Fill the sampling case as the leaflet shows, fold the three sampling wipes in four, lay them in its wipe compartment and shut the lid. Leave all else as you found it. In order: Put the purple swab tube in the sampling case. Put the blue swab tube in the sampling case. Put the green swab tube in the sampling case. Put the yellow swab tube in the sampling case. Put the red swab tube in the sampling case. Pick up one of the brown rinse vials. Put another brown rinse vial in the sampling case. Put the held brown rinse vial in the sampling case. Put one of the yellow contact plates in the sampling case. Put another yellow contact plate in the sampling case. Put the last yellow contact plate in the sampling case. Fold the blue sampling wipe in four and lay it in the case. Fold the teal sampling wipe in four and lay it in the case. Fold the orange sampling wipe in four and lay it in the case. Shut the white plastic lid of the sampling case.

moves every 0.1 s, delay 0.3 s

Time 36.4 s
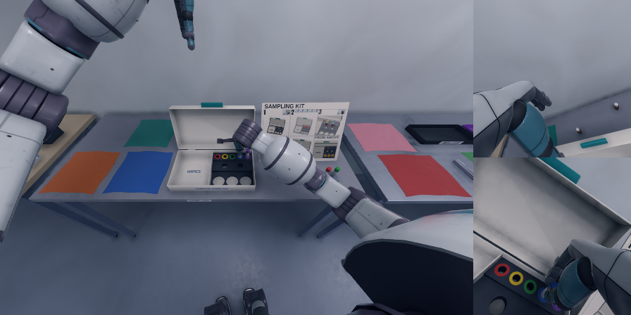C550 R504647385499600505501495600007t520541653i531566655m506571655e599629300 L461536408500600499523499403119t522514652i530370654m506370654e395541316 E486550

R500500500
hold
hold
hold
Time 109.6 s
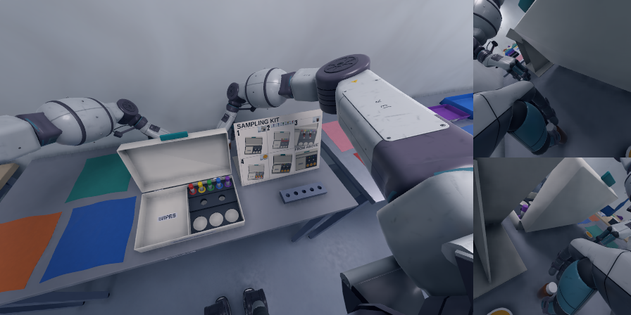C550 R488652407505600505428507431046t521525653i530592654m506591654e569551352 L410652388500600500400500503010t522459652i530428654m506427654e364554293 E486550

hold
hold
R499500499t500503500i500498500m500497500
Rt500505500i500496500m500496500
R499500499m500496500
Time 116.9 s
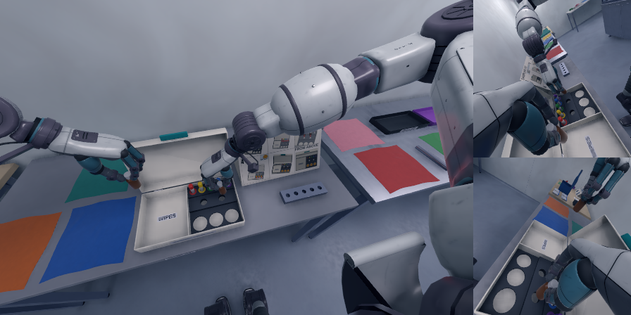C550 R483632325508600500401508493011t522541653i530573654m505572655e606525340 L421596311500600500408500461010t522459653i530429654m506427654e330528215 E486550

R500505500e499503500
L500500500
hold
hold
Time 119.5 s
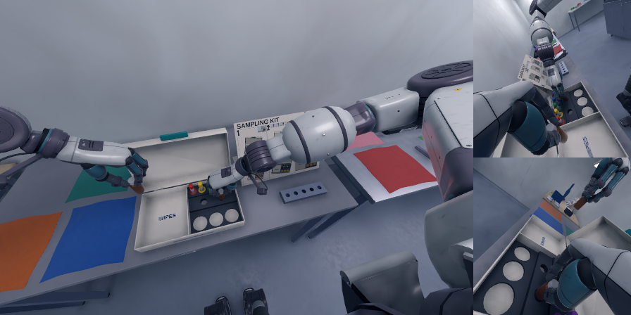C550 R483646327490599510401490494011t522541653i530573654m505572655e617546335 L422600310500600500409500459010t522459653i530429654m506427654e330529214 E486550

hold
hold
R500501500
R500503500
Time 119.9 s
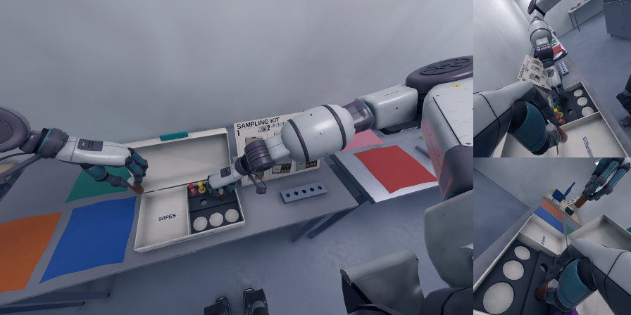C550 R483646327491599510401491494011t522541653i530573654m505572655e616545335 L422599310500600500409500459010t522459653i530429654m506427654e330529214 E486550

R500504500
R500505500
R500505500499500500500
R500505499
R500504500
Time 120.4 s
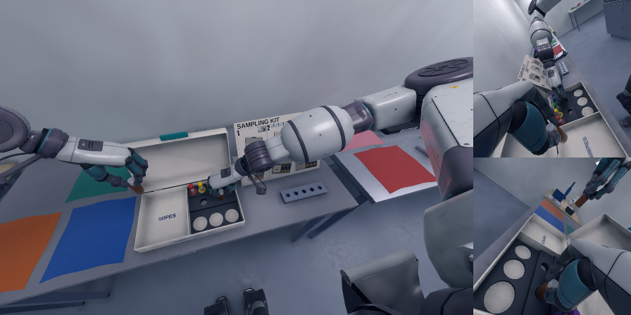C550 R483648327491599510401491494011t522541653i530573654m505572655e616546335 L422599310500600499409500459010t522459653i530429654m506427654e330529214 E486550

R500504500
R500504500
R500505500
R500505500
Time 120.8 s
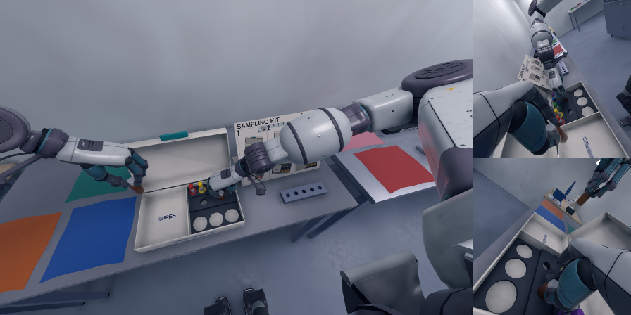C550 R483650327491599509401491494011t522541653i530573654m505572655e615547335 L422599310500600499409500459010t522459653i530429654m506427654e330529214 E486550

R500504500
R500504499
R500500500
hold
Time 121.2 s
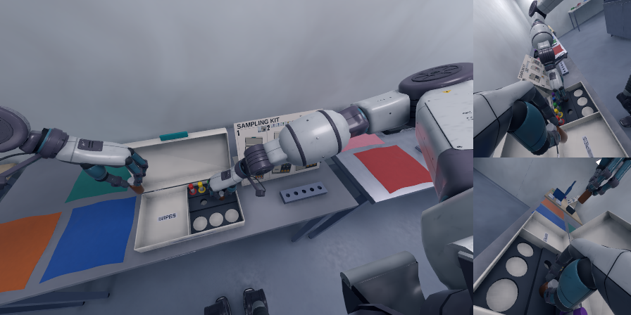C550 R483652327491599509401491494011t522541653i530573654m505572655e615549335 L422599310500600500409500459010t522459653i530429654m506427654e330529214 E486550

R500500500
hold
hold
hold
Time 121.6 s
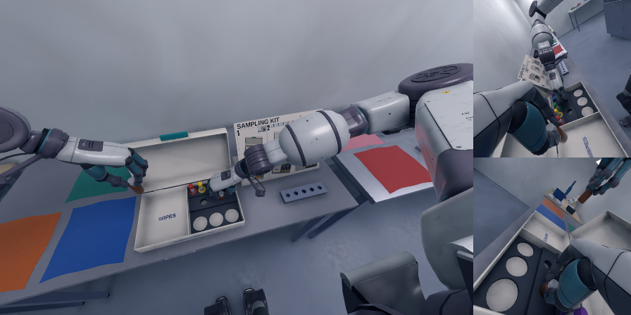C550 R483652327491599509401491494011t521541653i530573654m505572655e615549335 L422599310500600499409500459010t522459653i530429654m506427654e330529214 E486550

Rt500509497i499494498m501495497
Rt500502500i500499500m500499500
Rt500499500i500501500m500501500
hold
Rt500499500i500501500m500501500
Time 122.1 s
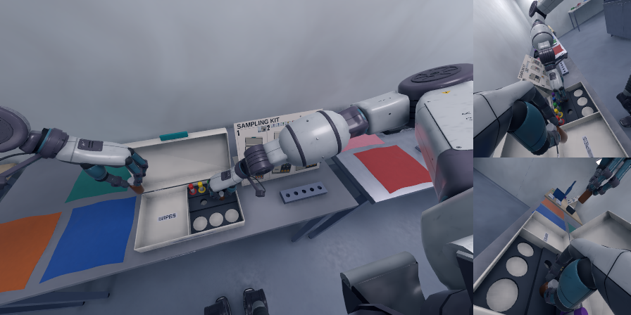C550 R483652327491599509401491494012t521540653i530574654m506572655e615549335 L422599310500600500409500459010t522459653i530429654m506427654e330529214 E486550

Rt500499500i500501500m500502500
Rt500496500i500504500m500505500
Rt500491500i500509500m500512500
Rt500490500i499511500m500512500
Rt500495500i499507500m500508500
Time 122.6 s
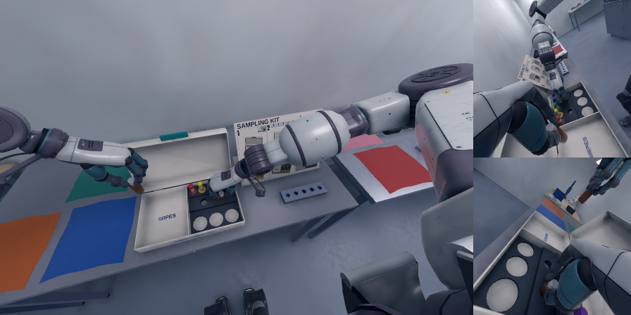C550 R483652327491599509401491494017t521538653i531576655m505575655e615549335 L422599310500600500409500459010t522459653i530429654m506427654e330529214 E486550

Ri499502500m500502500
hold
Ri500499500
hold
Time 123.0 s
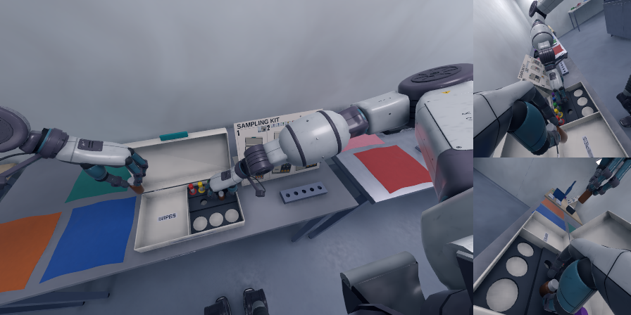C550 R483652327491599509401491494034t521531653i530585655m505585655e615549335 L422599310500600500409500459010t522459653i530429654m506427654e330529214 E486550

hold
R500495500
R500489500
R500481500
R500477500
R500480500
R500486500
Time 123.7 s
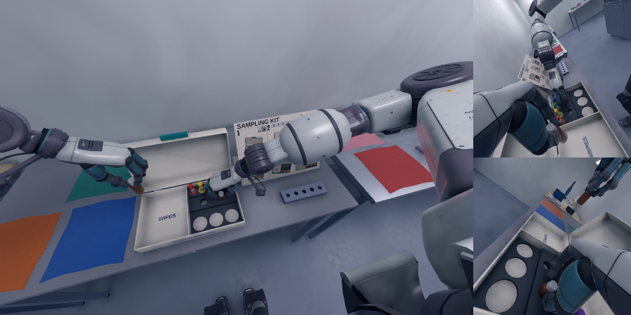C550 R483648327490599509401491494034t521531653i530585655m505585655e616545335 L422599310500600500409500459010t522459653i530429654m506427654e330529214 E486550

hold
hold
R500500500
hold
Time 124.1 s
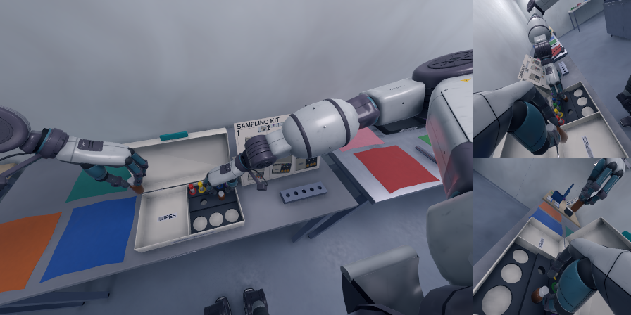C550 R483641327490599509401491494034t521531653i530585655m505585655e617541335 L422599310500600499409500459010t522459653i530429654m506427654e330529214 E486550

hold
hold
R501497500 L503501501
R504494500 L508502502
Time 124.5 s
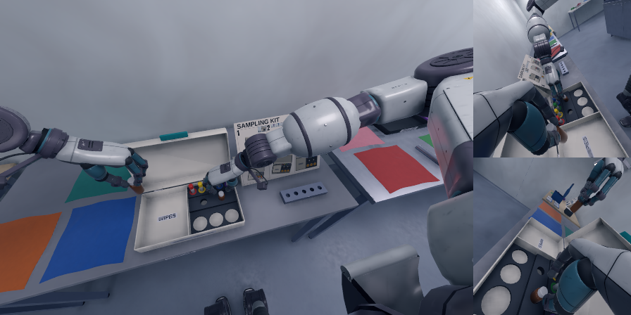C550 R483641327491599509401491494034t521531653i530585655m505585655e617541335 L422599310500600500409500459010t522459653i530429654m506427654e330529214 E486550

R508488501 L515505503501500500500
R511483501 L522507505502500500500
R515478501 L528508506503500500500
R519477502e522484483 L531509507503500499500e505490530
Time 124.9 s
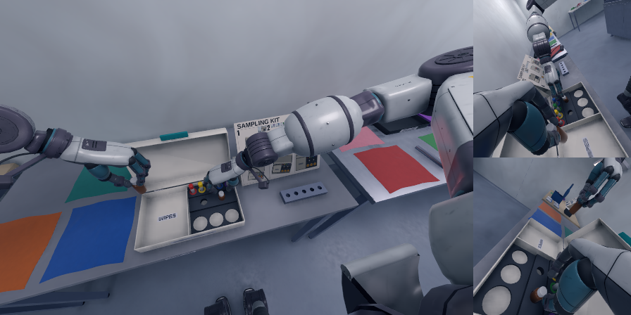C550 R485638327491599509401491494034t521531653i530585655m505585655e619538333 L425601311500600500409500459010t522459653i530429654m506427654e330528217 E486550

R523478503499501499500e528492478 L533510507503500499500e506488533
R527482504498501498500e530499475 L533511507
R530486505498501498500e530499473 L533513507503500500500
R531490505498502498500e527498473 L531517507
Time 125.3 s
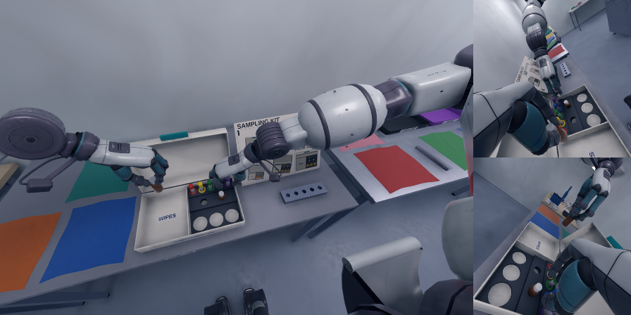C550 R493628328491599509401491494034t521531653i530585655m505585655e629532326 L438605314501600503409502459010t522459653i530429654m506427654e332524230 E486550

R531492505498502498500e528505471 L527521506502500499500
R531491506498501498500e528510469 L524524506502500499500
R532492506498501497500 L520527505
R532491506498502497500 L517530505
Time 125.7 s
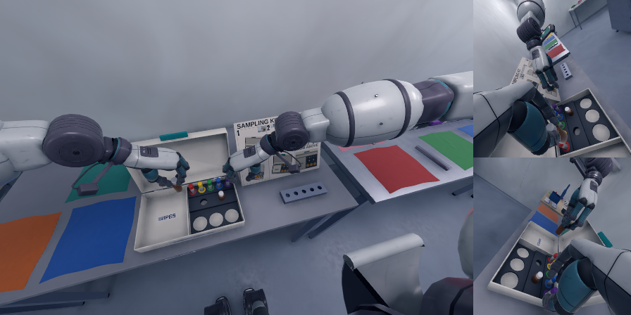C550 R507623330493600507400493497034t521531653i530585655m505585655e641533313 L451612317500600506409503459010t522459653i530429654m506427654e337521247 E486550

R531491506498502498500 L515532505
R530492506498502498500 L513533504
R531492506498502498500 L511533504
R530492506498502498500 L508533503
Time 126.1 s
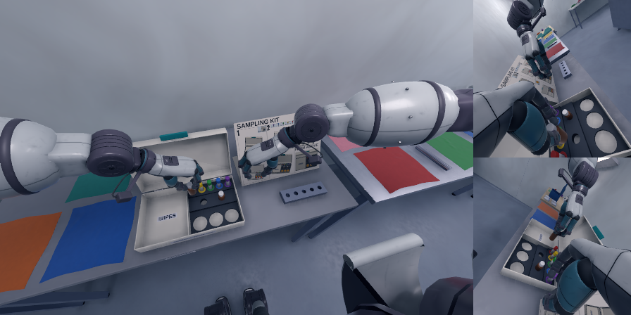C550 R521619332496600504400496499034t521531653i530585655m505585655e652535300 L459625319501600507409503460010t522459653i530429654m506427654e341527260 E486550

R527493505498501498500 L504530501
R522494504498501498500 L501526500e502518505
R514496503499501498500 L500518500
R508498502 L499511500
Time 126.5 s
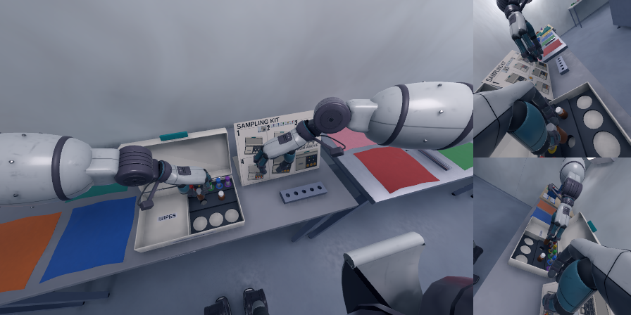C550 R534616334498600501400498502034t521531653i530585655m505585655e659538287 L463639321501600507409503460010t522459653i530429654m506427654e344537267 E486550

R504499501499500499500 L499505500
hold
hold
hold
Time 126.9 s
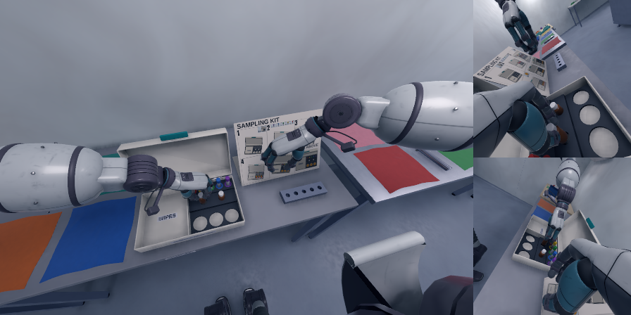C550 R539614335500600500400500502034t521531653i530585655m505585655e661539284 L463645321501600507409504460010t522459653i530429654m506427654e344541267 E486550

hold
L501501500
L501502501501500499500
L500503501
L500503500
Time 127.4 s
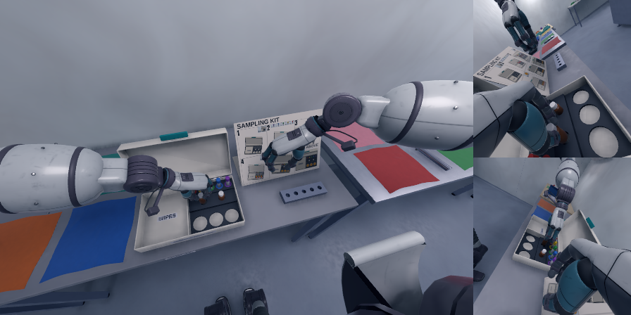C550 R539614335500600500400500502034t521531653i530585655m505585655e661539284 L463645321501600507409504460010t522459653i530429654m506427654e344541268 E486550

hold
hold
hold
L500501500
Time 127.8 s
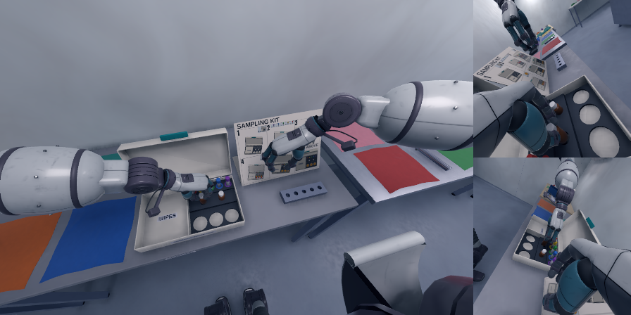C550 R539614335500600500400500502034t521531653i530585655m505585655e661539284 L464646321502600508409505460010t522459653i530429654m506427654e344543267 E486550

L500503501
L500504501
L500505500
L500505500
L500505500500500499500
L499504500
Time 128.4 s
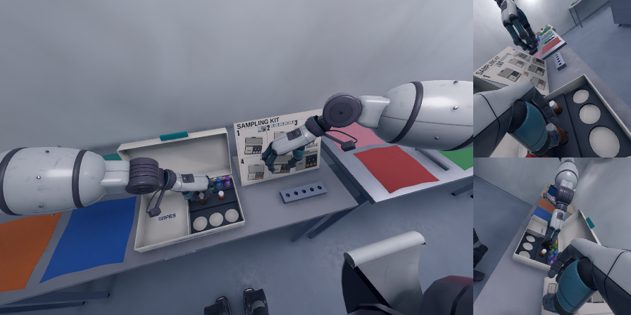C550 R539614335500600500400500502034t521531653i530585655m505585655e661539284 L464647321502600508409505460010t522459653i530429654m506427654e344544267 E486550

L499504500
L500504500
L500505500
L500505501
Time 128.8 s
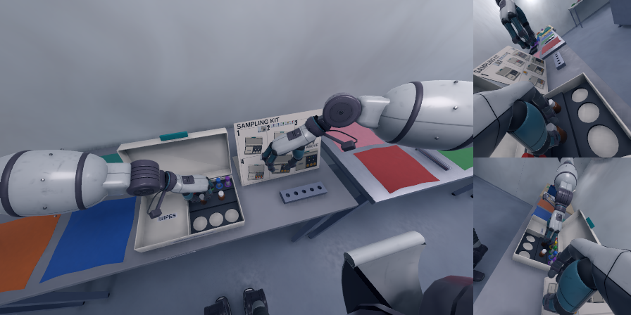C550 R539614335500600500400500502034t521531653i530585655m505585655e661539284 L463649321503600508409506460010t522459653i530429654m506427654e344545267 E486550

L500504500
L500504500
L500504500
L500500500
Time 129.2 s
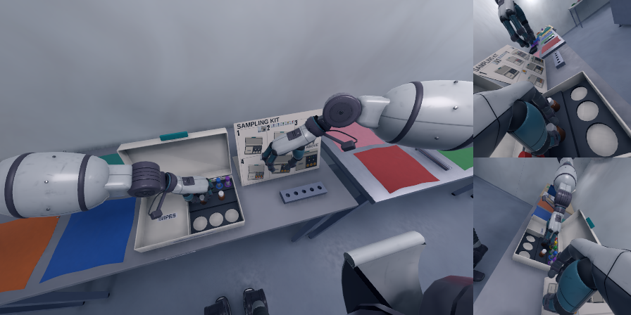C550 R539614335500600500400500502034t521531653i530585655m505585655e661539284 L463651321503600508409506460010t522459653i530429654m506427654e344547268 E486550

Lt503487497i499509497
L500500500
hold
hold
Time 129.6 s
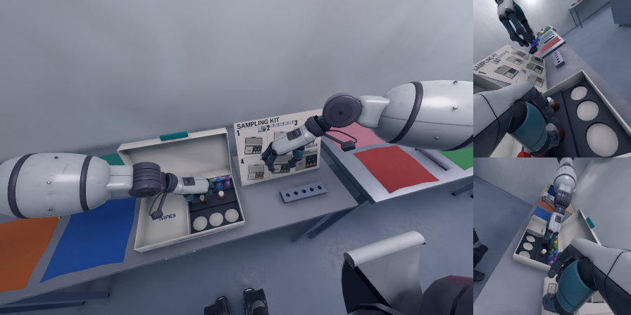C550 R539615335500600500400500502034t521531653i530585655m505585655e661539284 L464652321503600508409506460010t522459653i530429654m506427654e344547268 E486550

hold
Lt502491498i500506498m500504499
Lt500498500i500502500m500501500
Lt500501500i500499500m500499500
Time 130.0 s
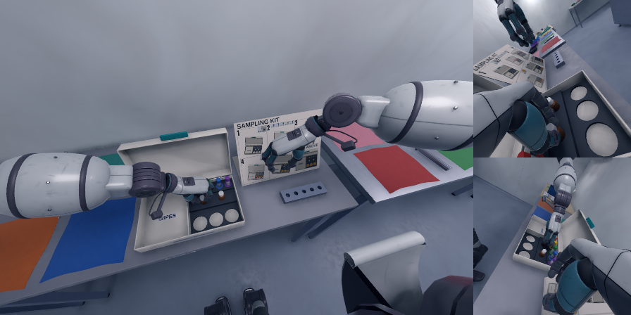C550 R539614335500600500400500502034t521531653i530585655m505585655e661539284 L464651321503600508409506460011t522459653i530428654m506427654e344547268 E486550

hold
Lt500501499i500499499m500499499
Lt500501500i500499500m500499500
Lt500504500i500496500m500496500
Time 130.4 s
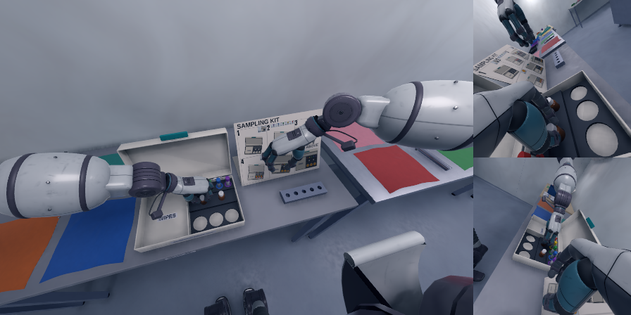C550 R539614335500600500400500502034t521531653i530585655m505585655e661539284 L464651321503600508409506460013t522460653i530427655m506426654e344547268 E486550

Lt500508500i500489500m500491500
Lt500508500i500488500m500489500
Lt500505500i500492500m500493500
hold
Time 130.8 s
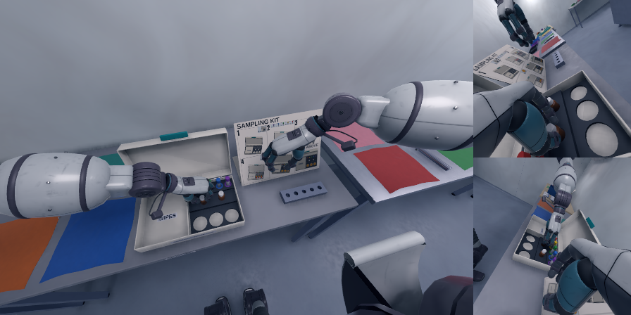C550 R539614335500600500400500502034t521531653i530585655m505585655e661539284 L464652321503600508409506460018t522463653i530425654m506424654e344547267 E486550

hold
hold
hold
L500496500
L500490500
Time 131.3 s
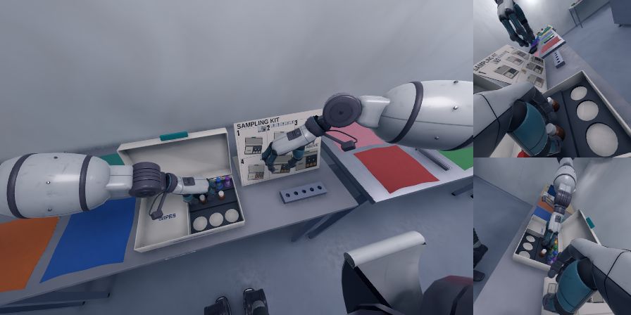C550 R539614335500600500400500502034t521531653i530585655m505585655e661539284 L464652321503600508409506460034t522469653i530415654m506415654e344547267 E486550

L500481500
L498475499t500502500i500498500m500497500
L486474498499499501500t500506500i500494500m500494500
L473479497497498501500t500509500i500491500m500491500e488478476
L464486496497497501500t500511500i500489500m500490500e485488466
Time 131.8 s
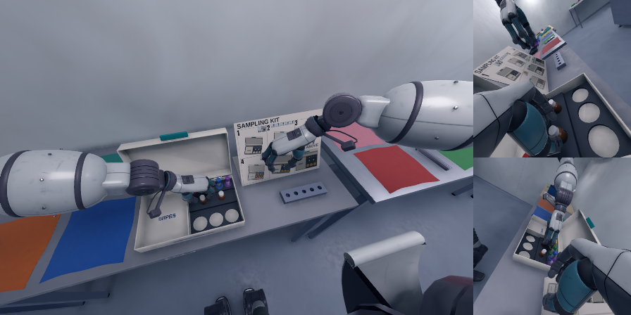C550 R539614335500600500400500502034t521531653i530585655m505585655e661539284 L464646321503600508409506460034t522469653i530415654m506415654e343542266 E486550

L459494495496497501500t500512500i500489500m500489500e483500459
L457496496496497501500t500512500i500489500m500489500e484505457
L457497496497497501500t500510500i500490500m500490500e487502460
L458498497497497501500t500507500
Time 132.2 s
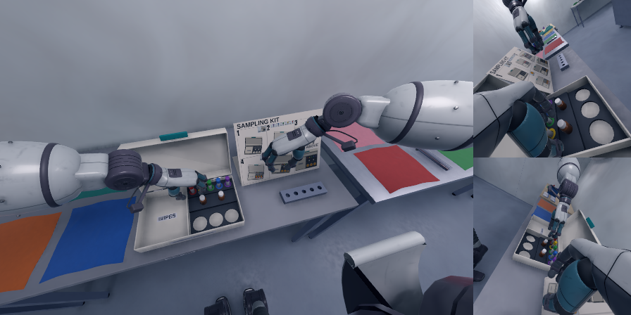C550 R539614335500600500400500502034t521531653i530585655m505585655e661538284 L451638319501600505410503457054t521479653i530404654m506405654e337537251 E486550

L458498498
L458499500498498501500
L457501500498498501500
L457502501499498501500e496501473
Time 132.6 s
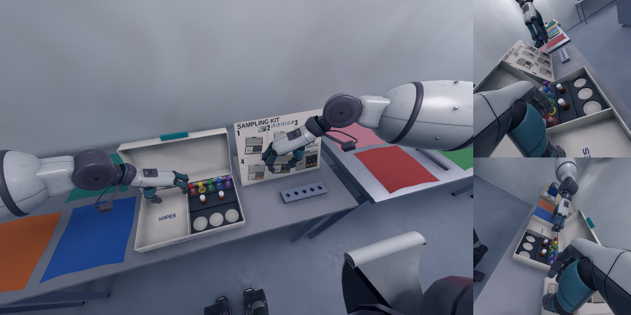C550 R539614335500600500400500502034t521531653i530585655m505585655e661539284 L433636318500600501412501453076t521490653i530393654m506394654e332538234 E486550

L457502501499498501500e497500475
L457501502499498501500e498501478
L458502502500498501500
L458502501500498501500
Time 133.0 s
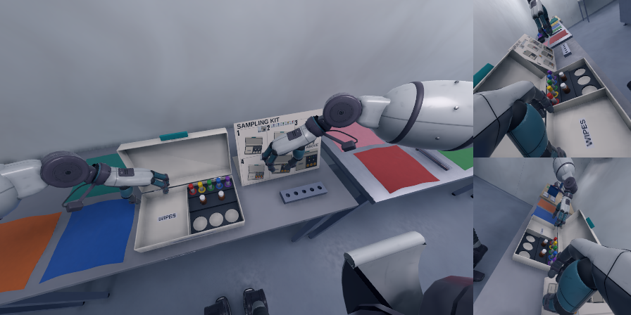C550 R539614335500600500400500502034t521531653i530585655m505585655e661539284 L414636318500600500413500450078t521491653i530393654m506393654e330539221 E486550

L457501501499498501500
L457502502
L458503503499498501500
L460502508e500498497
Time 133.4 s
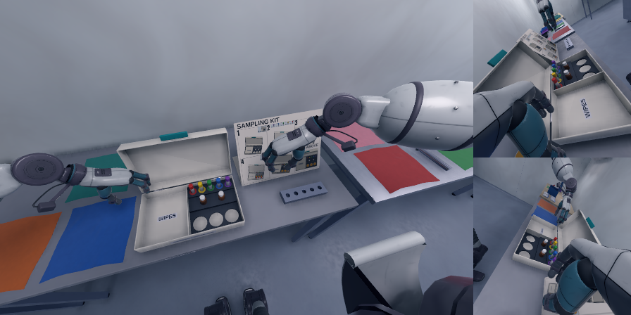C550 R539614335500600500400500502034t521531653i530585655m505585655e661539284 L395637319499600500415499448078t521491653i530393654m506393654e329541212 E486550

L461503514500499502500e500497506
L466505523500499502500e500498517
L473507530e501499528
L482506537500499501500e502498535
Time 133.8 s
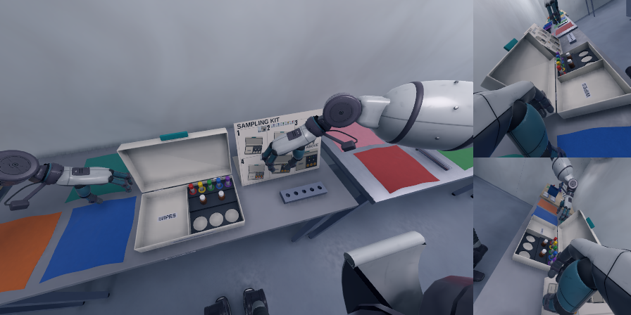C550 R539614335500600500400500502034t521531653i530585655m505585655e661539284 L377638322499600499416498446078t521491653i530393654m506393654e329541211 E486550

L489506540e504499540
L494509540e506502543
L497506542e508502542
L504509540e509504542
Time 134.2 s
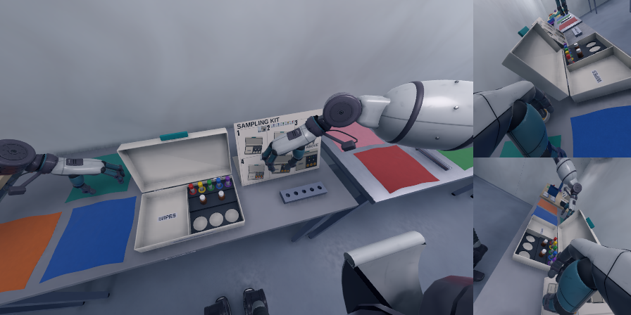C550 R539614335500600500400500502034t521531653i530585655m505585655e661539284 L367640335498600499416498445078t521491653i530393654m506393654e330540225 E486550

L512511537e510505539
L523513527e509504531
L532511518e508502523
L534512509e506502517
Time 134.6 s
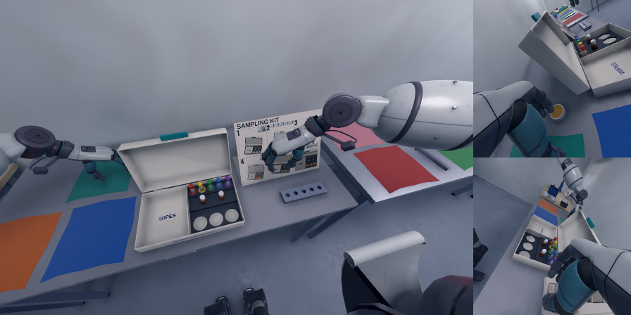C550 R539615335500600500400500502034t521531653i530585655m505585655e661539284 L367644353498600498416497445078t521491653i530393654m506393654e334542244 E486550

L530509505e504501513
L521507502e503501508
L513503501e502500504
L505500501
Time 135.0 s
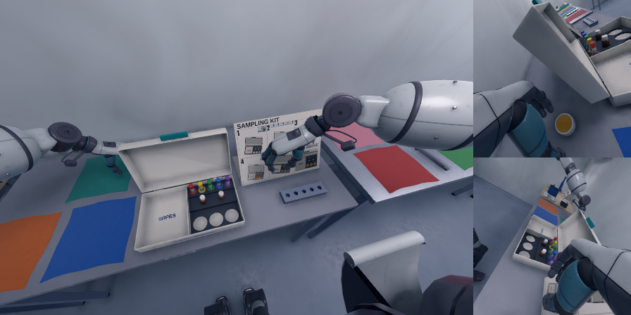C550 R539614335500600500400500502034t521531653i530585655m505585655e661539284 L379649360497600498417497445078t521491653i530393654m506393654e337543253 E486550

hold
L500501500500500499500
hold
hold
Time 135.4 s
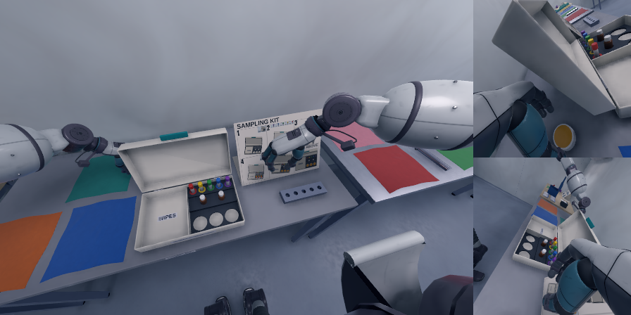C550 R539615335500600500400500502034t521531653i530585655m505585655e661539284 L384651361497600499417497445078t521491653i530393654m506393654e338543254 E486550

hold
L500501500
L500502499
L500504499
L499505499
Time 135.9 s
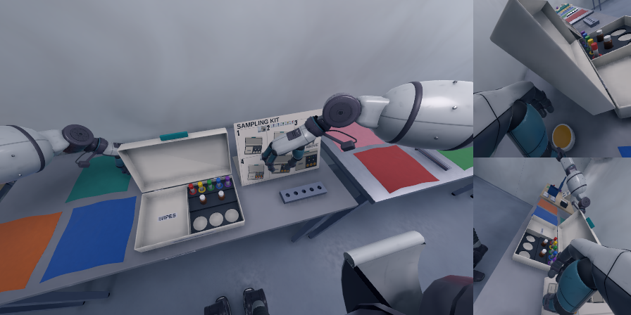C550 R539615335500600500400500502034t521531653i530585655m505585655e661539284 L384651361498600499417497445078t521491653i530393654m506393654e338544254 E486550

L499505499
L500505499
L500506499
L500506499
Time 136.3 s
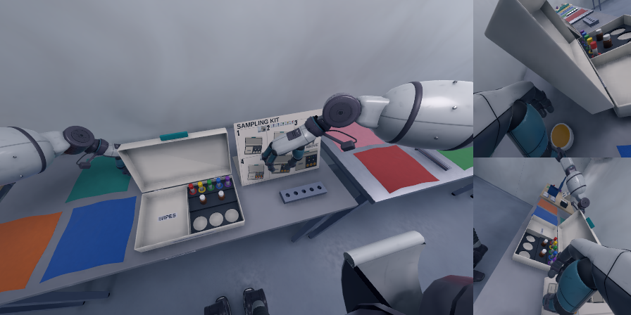C550 R539615335500600500400500502034t521531653i530585655m505585655e661539284 L384653360498600499417497445078t521491653i530393654m506393654e338545254 E486550

L500505499
L500505499
L500506499
L500506499
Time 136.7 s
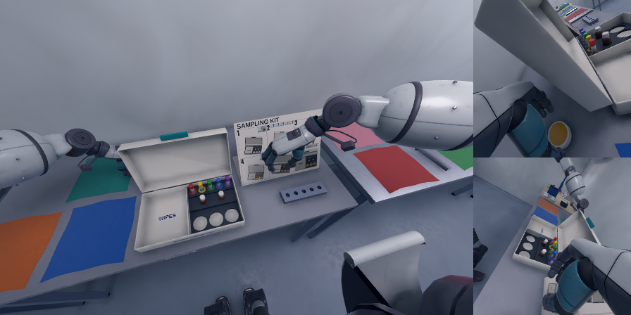C550 R539615335500600500400500502034t521531653i530585655m505585655e661539284 L384655360498600499417497445078t521491653i530393654m506393654e338546254 E486550

L500506500
L500506500
L500506500
L500506500e501499503
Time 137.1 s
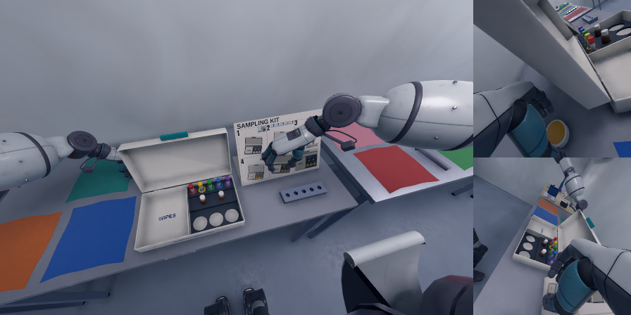C550 R539615335500600500400500502034t521531653i530585655m505585655e661539284 L384658360498600499417497445078t521491653i530393654m506393654e338547254 E486550

L500505500
L500505500
L500505500
L500504500
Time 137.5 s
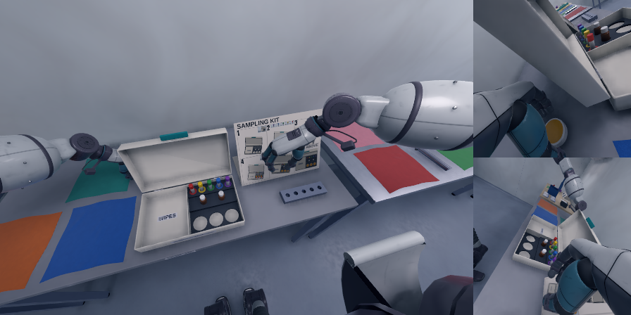C550 R539614335500600500400500502034t521531653i530585655m505585655e661539284 L384660360498600499417497445078t521491653i530393654m506393654e339548255 E486550

hold
hold
Lt500498500i500502500m500501500
Lt500494500i500505500m500504500
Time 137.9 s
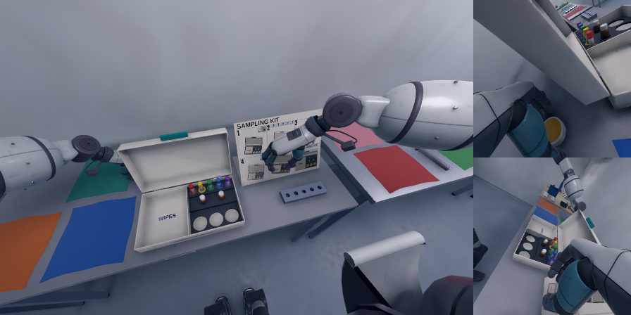C550 R539614335500600500400500502034t521531653i530585655m505585655e661539284 L384662359498600499417497445078t521491653i530393654m506393654e339549256 E486550

Lt500491500i500509500m500507500
Lt500489500i500510500m500510500
Lt500489500i500511500m500511500
Lt500490500i500511500m500511500
Lt500492500i500504500m500504500
